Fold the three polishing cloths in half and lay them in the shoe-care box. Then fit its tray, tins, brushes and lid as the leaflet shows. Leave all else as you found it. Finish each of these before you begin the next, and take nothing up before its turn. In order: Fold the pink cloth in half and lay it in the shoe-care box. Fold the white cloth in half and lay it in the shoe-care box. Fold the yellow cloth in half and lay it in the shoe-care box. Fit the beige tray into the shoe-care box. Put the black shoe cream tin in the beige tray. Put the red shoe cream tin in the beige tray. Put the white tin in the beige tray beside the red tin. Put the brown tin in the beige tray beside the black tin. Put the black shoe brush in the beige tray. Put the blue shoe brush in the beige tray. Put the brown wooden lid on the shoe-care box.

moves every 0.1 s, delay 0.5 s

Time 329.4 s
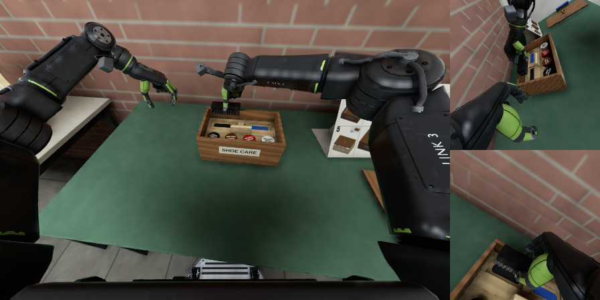C549 R500585387485598512511490599021t516522624i516571626m506545563r490543555l478542551e567531311 L442577376500600500406500467059t515491624i523416625m507416625r490460566l479461560e400547301 E500549

hold
hold
R502498499
hold
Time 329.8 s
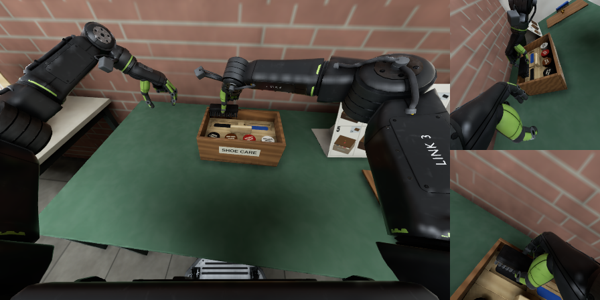C549 R499587387484598512509490599021t516522624i516571626m506545563r490543555l478542551e566532311 L442577376500600500406500467059t515491624i523416625m507416625r490460566l479461560e400547301 E500549

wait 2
R501504499
R502509500500501500500
R503515500
R503518500500502500500e496507502
R502520499
R501519498
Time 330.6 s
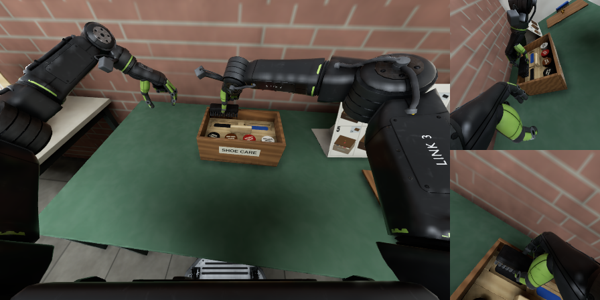C549 R499587387484598512509490599021t516522624i516571626m506545563r490543555l478542551e567532311 L442577376500600500406500467059t515491624i523416625m507416625r490460566l479461560e400547301 E500549

R501514498
R501508499
R501503499
hold
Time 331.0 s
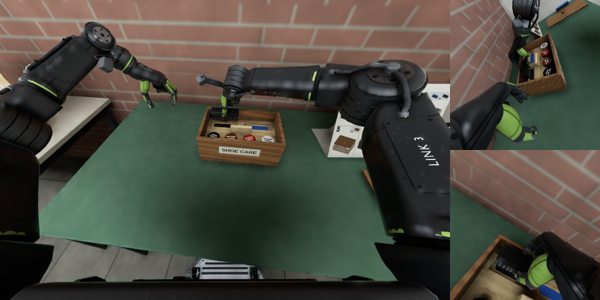C549 R500593387484598511511490599021t516522624i516571626m506545563r490543555l478542551e566535312 L442577376500600500406500467059t515491624i523416625m507416625r490460566l479461560e400547301 E500549

hold
R500499498
R500500498
R500502498
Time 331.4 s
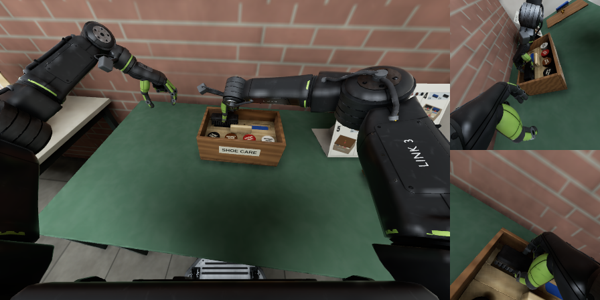C549 R500600387484598512512490599021t516522624i516571626m506545563r490543555l478542551e565537313 L442577376500600500406500467059t515491624i523416625m507416625r490460566l479461560e400546301 E500549

R501504498
R501504498
R501504499
hold
hold
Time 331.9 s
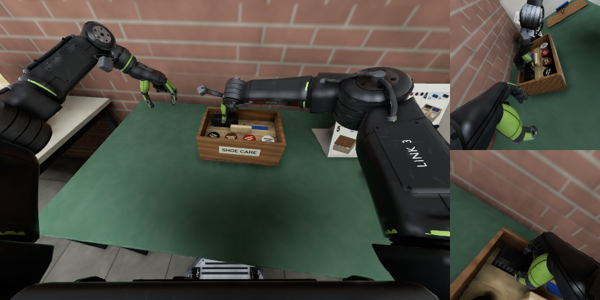C549 R500601387484598512512490599021t516522624i516571626m506545563r490543555l478542551e565538313 L442577376500600500406500467059t515491624i523416625m507416625r490460566l479461560e400546301 E500549

hold
Rt501512498i500489498
Rt500501500i500499500
Rt500498500i500502500
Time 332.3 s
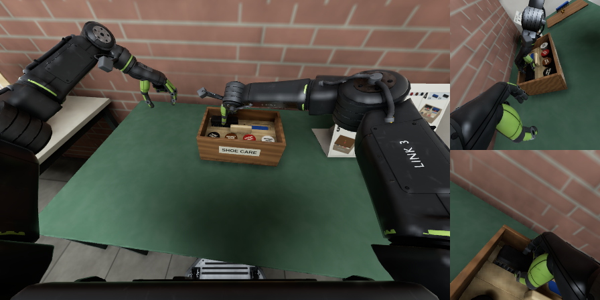C549 R499603387484598512512490599021t516522624i516571626m506545563r490543555l478542551e565539313 L442577376500600500406500467059t515491624i523416625m507416625r490460566l479461560e400546301 E500549

Rt500496500i501504500
hold
hold
Rm500499505r500499502l500499501
Rt499500500i499500500m500499506r500498506l501498505
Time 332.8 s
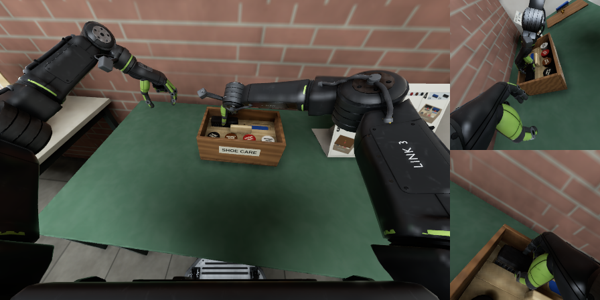C549 R499603387484598512512490599022t516521624i515572626m506545563r490543555l478542551e565539313 L442577376500600500406500467059t515491624i523416625m507416625r490460566l479461560e400546301 E500549

Rm500500506r500499504l500498504
Rm500500506r500499507l501498506
R501498499m500500505
R501495499m500500504r500499505l501500504
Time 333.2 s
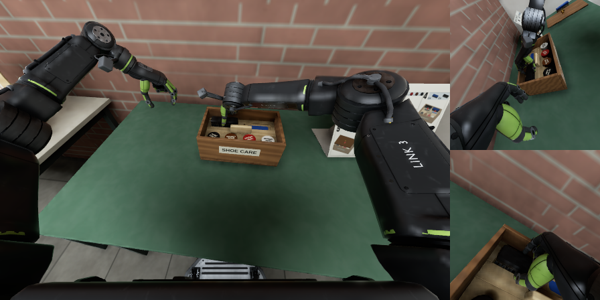C549 R499603387484598512512490599028t516518624i516576626m506545563r490543556l478542551e565539313 L442577376500600500406500467059t515491624i523416625m507416625r490460566l479461560e400546301 E500549

R501489498t500501500m500500502l500500502
R501482497
R502471496t500498500i500502500
R502459493
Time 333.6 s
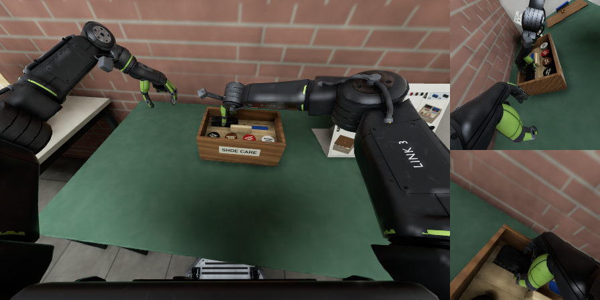C549 R499603387484598512512490599027t515517624i515576626m506544571r490541563l478539557e565539313 L442577376500600500406500467059t515491624i523416625m507416625r490460566l479461560e400546301 E500549

R510459487500502500500t500497500i500503500
R522471480500505500500
R534486475499509500500t500498500i500502500
R541494472499511499500
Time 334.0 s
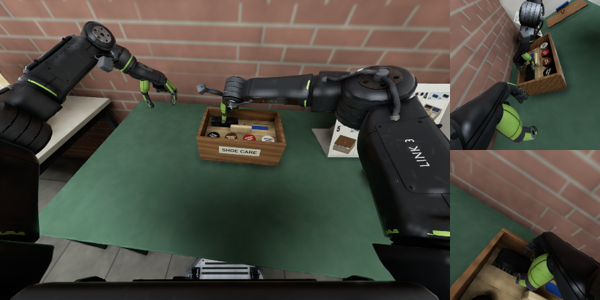C549 R499598387484598512512490599027t515518624i515576626m506544574r490540566l479539560e565537312 L442577376500600500406500467059t515491624i523416625m507416625r490460566l479461560e400546301 E500549

R544498470499512499500t500498500i500502500
R545499469499512499500e532490483
R544500469499512499500t500498500e532491481
R544499469499512499500
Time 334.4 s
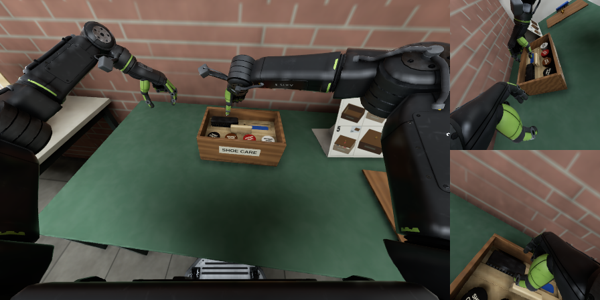C549 R506583380485598513517490598031t515515624i515579626m506544574r490540566l478539560e572528309 L442577376500600500406500467059t515491624i523416625m507416625r490460566l479461560e400546301 E500549

R544499469499512499500i499501500
R545500469499512499500t500499500
R545500469498512499500t500498500i500502500
R545499470498512499500
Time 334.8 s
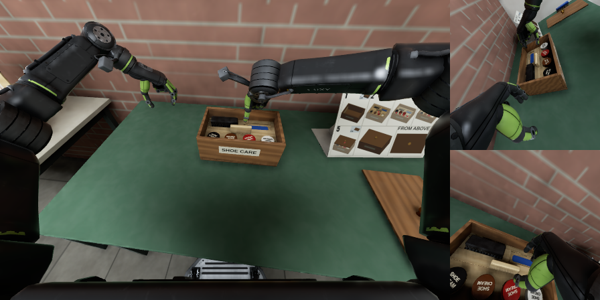C549 R524583368488598514534490594034t515513624i515581626m506544574r490540566l478539560e586523302 L442577376500600500406500467059t515491624i523416625m507416625r490460566l479461560e400547301 E500549

R545500470499512499500
R544500470499511499500e528505471
R545501471499511499500t500499500i500501500e527507469
R545501473499512499500
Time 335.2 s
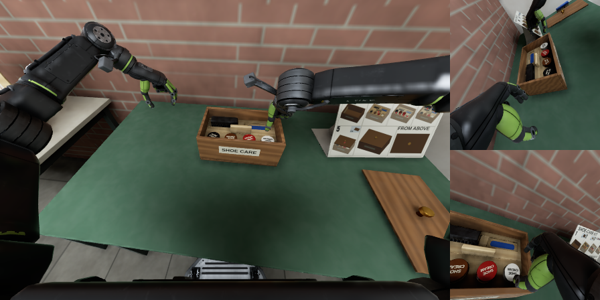C549 R542583355491598515549491586035t515512624i515581626m506544574r490540566l478539560e600522293 L442577376500600500406500467059t515491624i523416625m507416625r490460566l479461560e400547301 E500549

R546502474499512499500i500501500
R546502474499512499500t500499500
R546502475499511499500i500501500
R546502476499511499500
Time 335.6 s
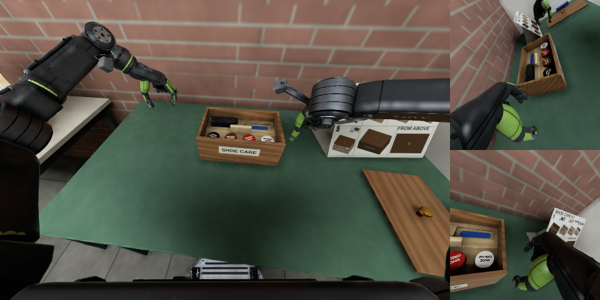C549 R561583342495599515563492577037t515511624i515583626m506544574r490540566l478539560e613524281 L442577376500600500406500467059t515491624i523416625m507416625r490460566l479461560e400547301 E500549

R547503477499511499500
R547503477499511499500
R547503478499511499500
R547503479499511499500
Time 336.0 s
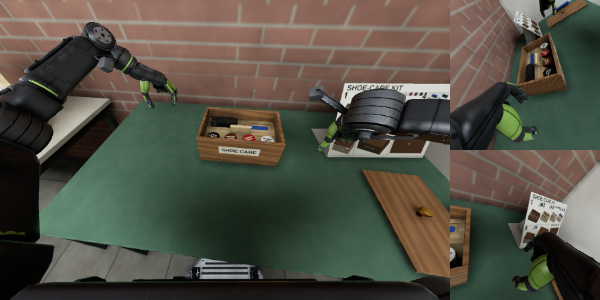C549 R581584331498599515575492565039t515510624i515584626m506544574r490540566l478539560e624531266 L442577376500600500406500467059t515491624i523416625m507416625r490460566l479461560e400547301 E500549

R547504479499511499500
R547504479500511499500
R547504479500511499500
R547503479499511499500
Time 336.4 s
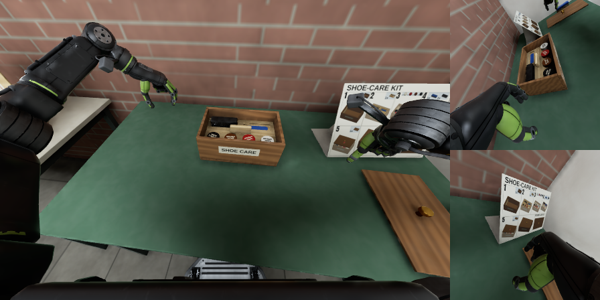C549 R601586322501599514585492552039t515509624i515584626m506544574r490540566l478539560e632545249 L442577376500600500406500467059t515491624i523416625m507416625r490460566l479461560e400547301 E500549

R547503479499511499500t500499500i500501500
R546503479499511499500
R546503479500511499500e494516483
R547503479500511498500
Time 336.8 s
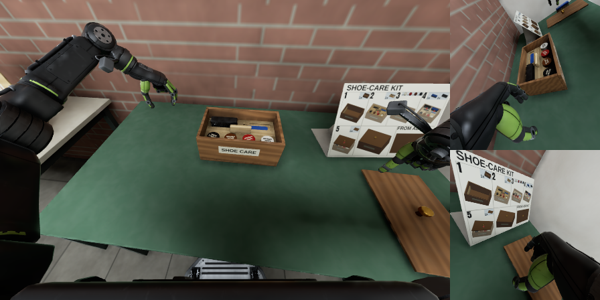C549 R622588313503599513592492538039t515509624i515584626m506544574r490540566l478539560e633559233 L442577376500600500406500467059t515491624i523416625m507416625r490460566l479461560e400547302 E500549

R547504479500511498500
R547504479499511499500e496507490
R546506480500510499500
R545510481500508499500
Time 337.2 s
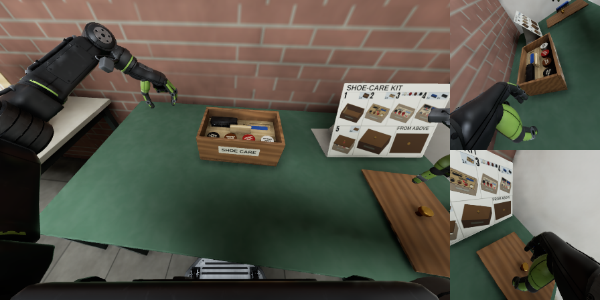C549 R643590304506599510597492523040t515509625i515585626m506544574r490540566l478539560e631566223 L442577377500600500406500467059t515491624i523416625m507416625r490460566l479461560e400547302 E500549

R544514481500507499500e498503494
R543518482500506499500e498505496
R540521483500504499500e498504497
R536520485500503499500e499501498
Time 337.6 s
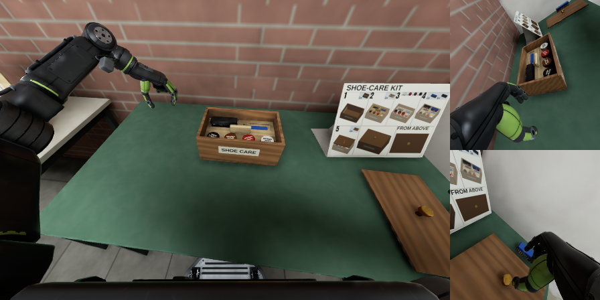C549 R664593295508599508599492507041t515509625i515585626m506544574r490540566l478539560e629571217 L442577377500600500406500467059t515491624i523416625m507416625r490460566l479461560e400547302 E500549

R529516488500503499500
R521511492
R512505495500501499500
hold
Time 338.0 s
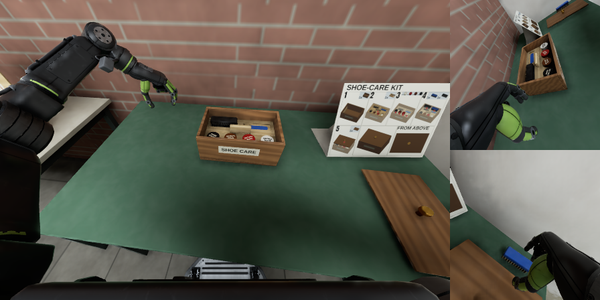C549 R683600287509599507600491497041t515509625i515585626m506544574r490540566l478539560e628572215 L442577377500600500406500467059t515491624i523416625m507416625r490460566l479461560e400547302 E500549

hold
hold
R499499500
R499502500t500503500i500498500
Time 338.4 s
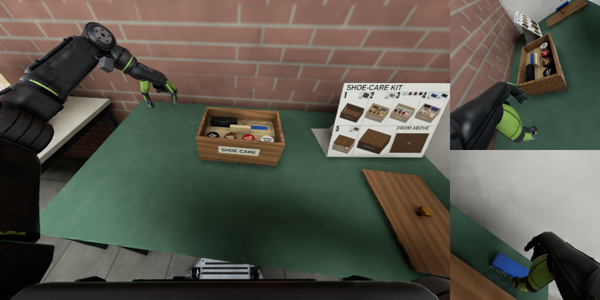C549 R695607282509599506599491494041t515509625i515585626m506544574r490540566l478539560e627572215 L441577377500600500406500467059t515491624i523416625m507416625r490460566l479461560e400547302 E500549

R500507500t500507500i500494500m500500498r500501498l500500498e499504500
R500514500t500503500i500498500m500499500r500501500l501500500e499505501
R500519500t500498500i500501500m500500501r500500501e500500500
R501522501501501499500t500498500i500501500l500500501e501495499
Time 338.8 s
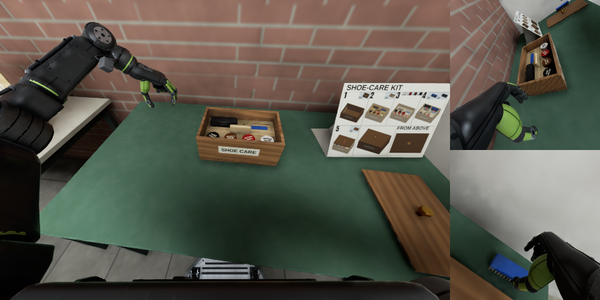C549 R695607282510599506599490493041t515509625i515585626m506544574r490540566l478539560e628572215 L441577377500600500406500467059t515491624i523416625m507416625r490460566l479461560e400547302 E500549

R500524500e502491499
R499520500t500503500i500497500r500500499e502491500
R499513500500500500500t501510499i501490499m500500498r500500498l500501498e502491501
R500506500t500504500i500497500m500500499r500500499l501500500
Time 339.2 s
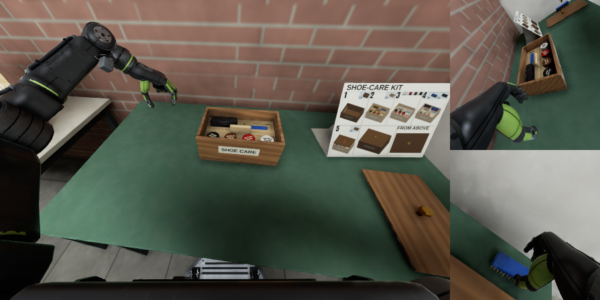C549 R696612283510599506599491493034t515513625i515581626m506543573r490541565l479539559e627573215 L441577377500600500406500467059t515491624i523416625m507416625r490460566l479461560e400547302 E500549

R499502499t500498500i500502500m500500501r500500501
Rm500500501l500500501
hold
hold
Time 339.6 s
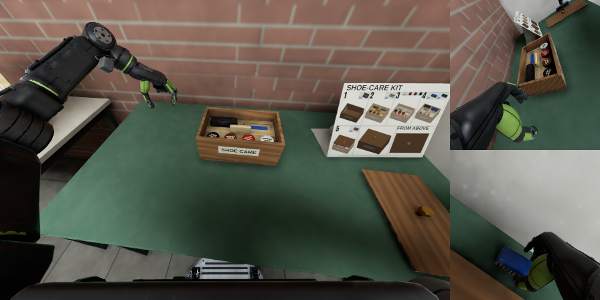C549 R696622283511599507599490492035t515512625i515581626m506544574r490540566l478539559e628570215 L441577377500600500406500467059t515491624i523416625m507416625r490460566l479461560e400547302 E500549

hold
hold
R498498500
hold
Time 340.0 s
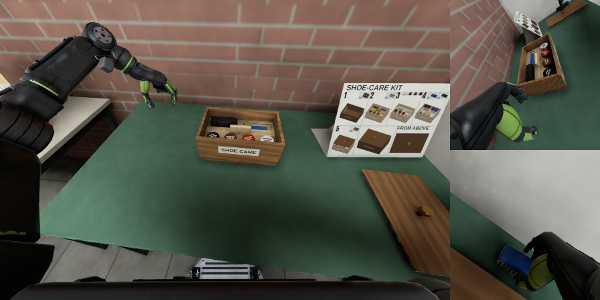C549 R696623283511599506599490492034t515513624i515580626m506544574r490540566l479539559e628569215 L441577377500600500406500467059t515491624i523416625m507416625r490460566l479461560e400547302 E500549

R498498499
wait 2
R500498499t500502500
Rt500507500i500495500m500500499r500500499
R500498499t500506500m500499500r499500500
Rt500505500i500495500m500499500
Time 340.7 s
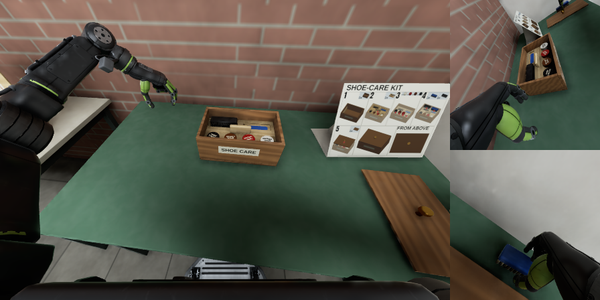C549 R696623283511599506599490492035t515512624i515581626m506544574r490540566l478539559e628569215 L441577377500600500406500467059t515491624i523416625m507416625r490460566l479461560e400547302 E500549

Rt500504500i500495500m500500501
Rt500504500i500495500
Rt500504500i500494500m500501500r501500500
Rt500502499i500497499
Rt501510498i501489498m500500498r500500498l501500499
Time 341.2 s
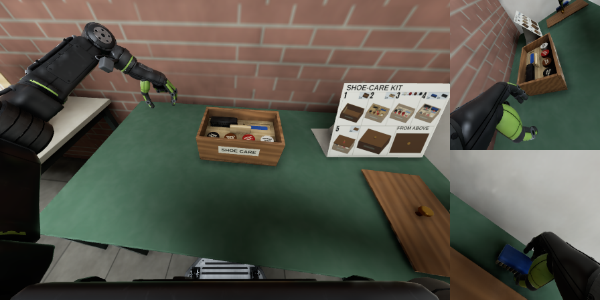C549 R696623283511599506599490492028t515517624i515577626m506544574r490540566l478539559e628569215 L441577377500600500406500467059t515491624i523416625m507416625r490460566l479461560e400547302 E500549

Rt501519496i502481495m500500497r500500497l501500497
Rt502523494i503478494m500500497
Rm500500497r500500497l501500497
R499497499t502523494i503477494m500500497r500500497
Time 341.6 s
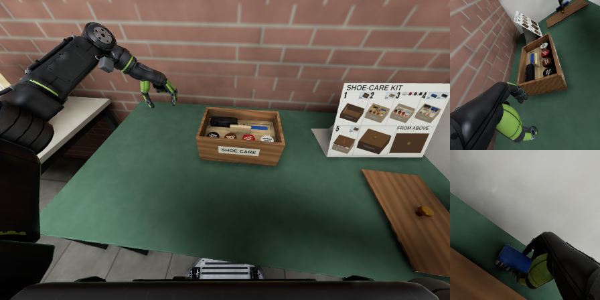C549 R696623283511599506599490492023t515521625i515573626m506544574r490540566l478539560e628569215 L441577377500600500406500467059t515491624i523416625m507416625r490460566l479461560e400547302 E500549

R498487499i502477493m500500497l500500498
R496474499m500500497r500500497l500500498
R494462500e500498498
R490455501m500500497r500501497l500501498e500499499
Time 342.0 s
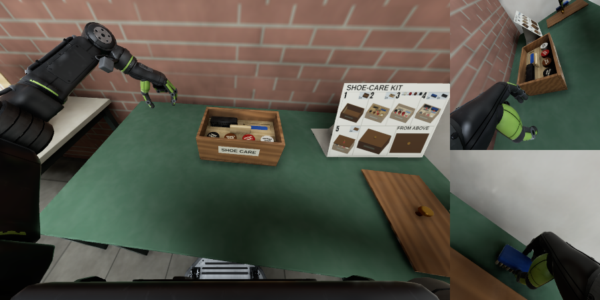C549 R696623283511599506599490492021t515522624i516571625m506544571r490540563l479539557e628569215 L441577377500600500406500467059t515491624i523416625m507416625r490460566l479461560e400547302 E500549

R481460505500498500500e500499499
R471469509500496500500m500500497r500501498l500501498e499500497
R461478512500494500500e499501497
R455483514500494500500m500501498r499501499l500501499e499501498
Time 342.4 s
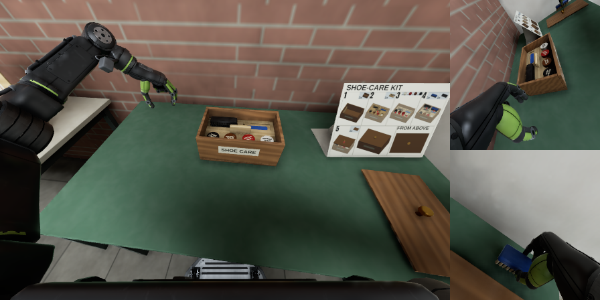C549 R695616283511599506599490492020t515522624i515571625m506544567r490540560l479540554e628568214 L441577377500600500406500467059t515491624i523416625m507416625r490460566l479461560e400547302 E500549

R453486515499493500500e500501500
R453487516499493501500e502498504
R453488517500492501500r500501499e503496507
R453488518500491501500e503497508
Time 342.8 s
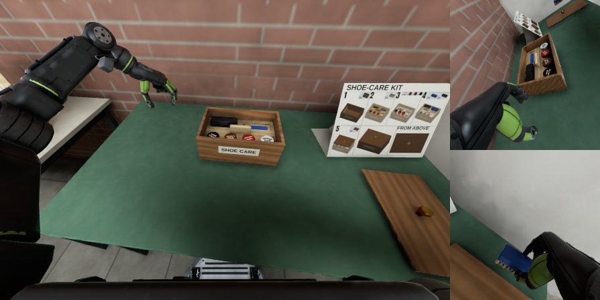C549 R686601286511599507599490496021t515522624i515571625m506544564r490541557l479541552e628568213 L441577377500600500406500467059t515491624i523416625m507416625r490460566l479461560e400547302 E500549

R453489519500490500500
R453490520500489500500
R454492520500488501500
R454491521500487501500e506490519
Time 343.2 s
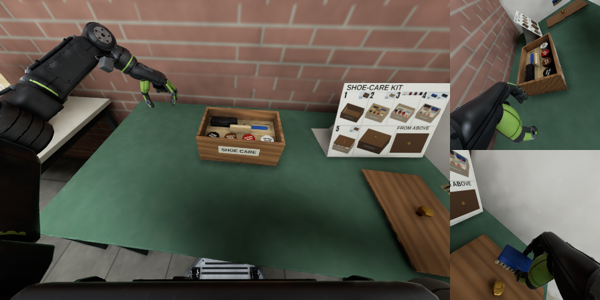C549 R666595293510599508599490507021t515522624i515571625m506545563r490542557l478541551e628568213 L441577377500600500406500467059t515491624i523416625m507416625r490460566l479461560e400547302 E500549

R454491522500487500500e506491523
R455492521500487500500
R455491521500487500500t501523494r500501499
R455492521500487500500
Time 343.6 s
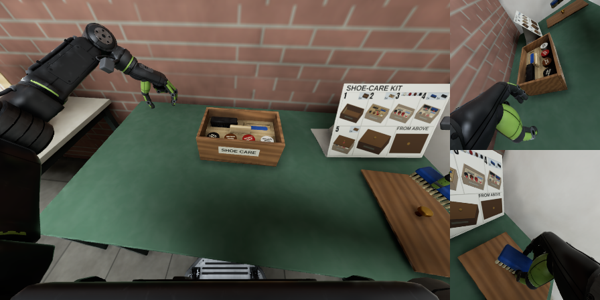C549 R647592302509599509597489522021t515522624i515571625m506545563r490542556l478542551e630566217 L442578377500600500406500467059t515491624i523416625m507416625r490460566l479461560e400547302 E500549

R455492521500487501500
R454492521500487501500
R455491522500487500500
R455492522500487500500
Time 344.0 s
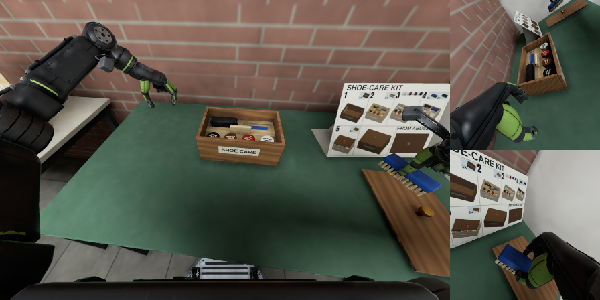C549 R627588311507599510591489540021t515522624i515571625m506545563r490542556l478542551e632560227 L442577377500600500406500467059t515491624i523416625m507416625r490460566l479461560e400547302 E500549

R456493523500487500500
R457493524500488500500e489476538
R459494526500488501500
R459495528500487501500
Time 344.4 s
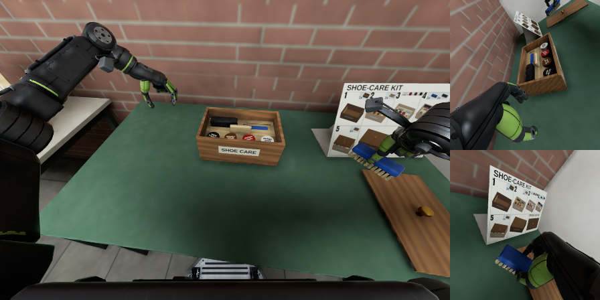C549 R608585321505599511582489557021t515522624i515571625m506545563r490543556l478542551e633552240 L442577376500600500406500467059t515491624i523416625m507416625r490460566l479461560e400547302 E500549

R460496529500487500500
R462496531501487500500
R463498532501487500500
R464499533500487500500
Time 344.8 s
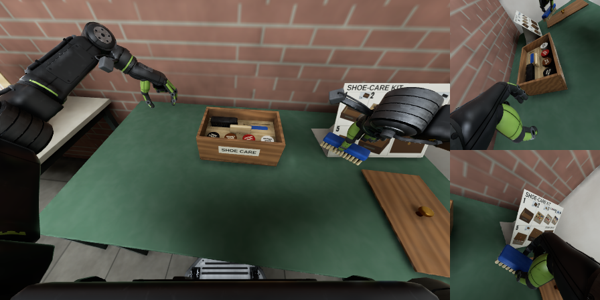C549 R589583332503599512570489571021t515522624i515571625m506545563r490543556l478542551e630543257 L442577376500600500406500467059t515491624i523416625m507416625r490460566l479461560e400547301 E500549

R464499534500487500500e476490530
R465499535501487500500
R465498535501488501500
R465498535501488501500
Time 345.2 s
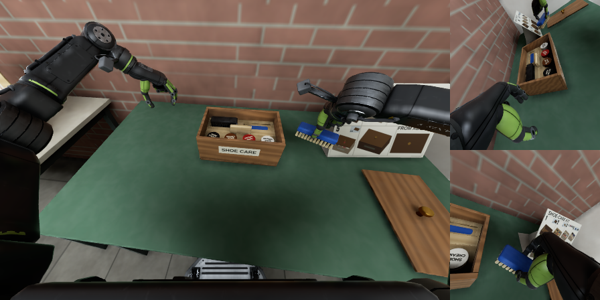C549 R573582345501599512555490583021t515522624i515571625m506545563r490543556l478542551e622536272 L442577376500600500406500467059t515491624i523416625m507416625r490460566l479461560e400547301 E500549

R465499535501487500500
R466500534501487500500
R470503531500489500500t500523494
R475507527501491500500
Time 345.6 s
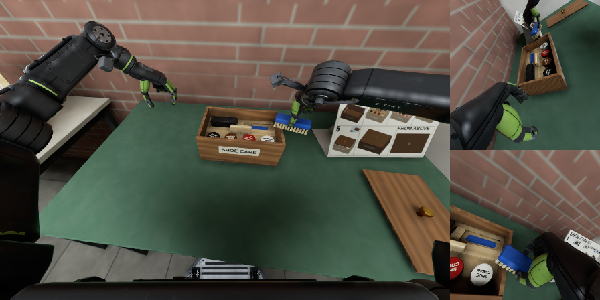C549 R557582361499599511538490592021t515522624i515571625m506545563r490543556l478542551e612532286 L442577376500600500406500467059t515491624i523416625m507416625r490460566l479461560e400547301 E500549

R483509520501494500500
R491508513501496500500
R497504506
hold
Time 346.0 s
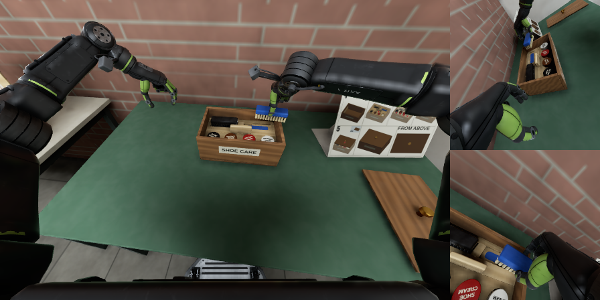C549 R542582376496599511520490597021t515522624i515571625m506545563r490543556l478542551e600532297 L442577376500600500406500467059t515491624i523416625m507416625r490460566l479461560e400546301 E500549

hold
hold
hold
Rt503523494
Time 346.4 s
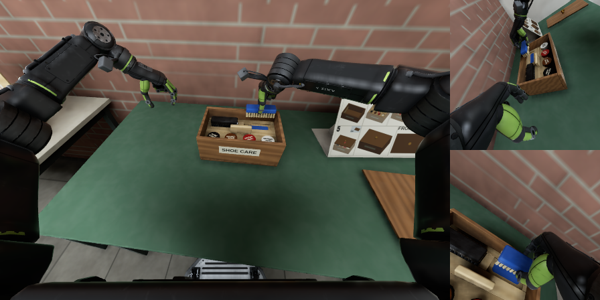C549 R535586384496599510512490599021t513522624i515571625m506545563r490543556l478542551e592535303 L442577376500600500406500467059t515491624i523416625m507416625r490460566l479461560e400546301 E500549

R502499499
hold
R501499498
hold
hold
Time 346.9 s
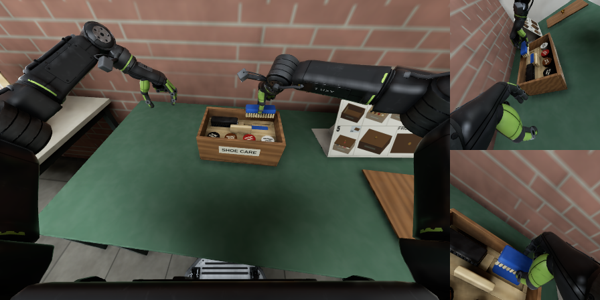C549 R535586384496599511512490599021t513522624i515571625m506545563r490543556l478542551e592535303 L442577376500600500406500467059t515491624i523416625m507416625r490460566l479461560e400546301 E500549

R501504499
R501510499499500501500
R501516498
R502519498
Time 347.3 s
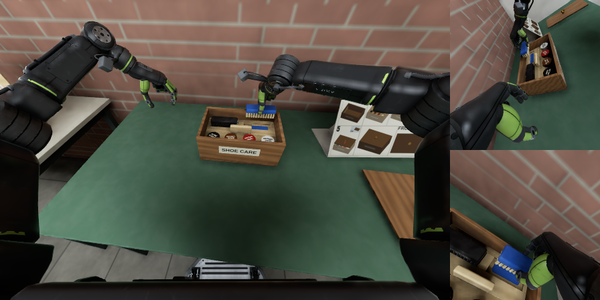C549 R535586384496599511512490599021t514522624i515571625m506545563r490543556l478542551e592535303 L442577376500600500406500467059t515491624i523416625m507416625r490460566l479461560e400546301 E500549

R501521498500501500500
R501520499
R500515499
R500509499
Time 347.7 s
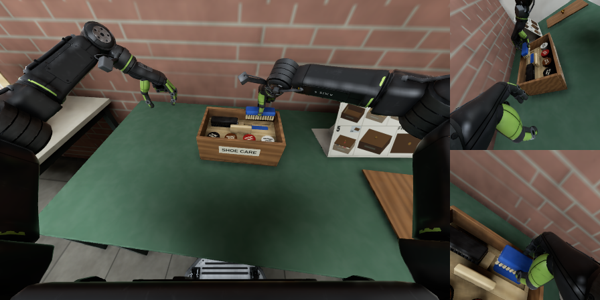C549 R535589384495599510512491599021t514522624i515571625m506545563r490543556l478542551e592536303 L442577376500600500406500467059t515491624i523416625m507416625r490460566l479461560e400546301 E500549

hold
hold
hold
hold
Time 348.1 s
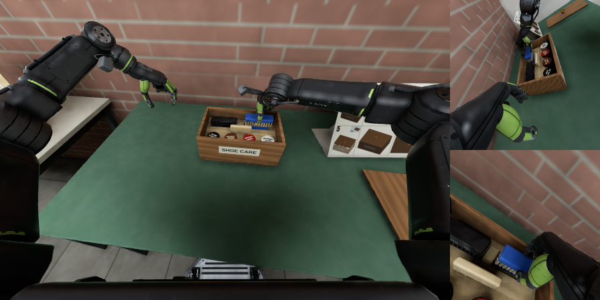C549 R536599384495599510513491599021t514522624i515571625m506545563r490543556l478542551e592541304 L442577376500600500406500467059t515491624i523416625m507416625r490460566l479461560e400546301 E500549

R500499498
R500500498
R501502499
R501504499
R500504499
R500504498
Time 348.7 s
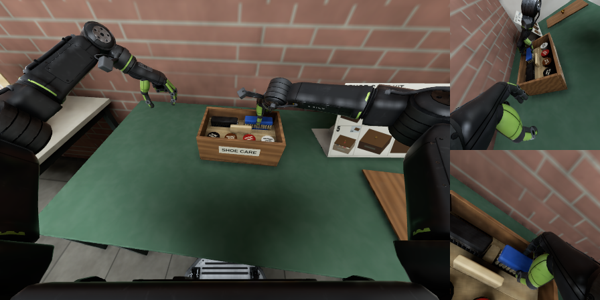C549 R536600384495599510513491599021t514522624i515571625m506545563r490543556l478542551e592542304 L442577376500600500406500467059t515491624i523416625m507416625r490460566l479461560e400546301 E500549

hold
hold
R500499499
hold
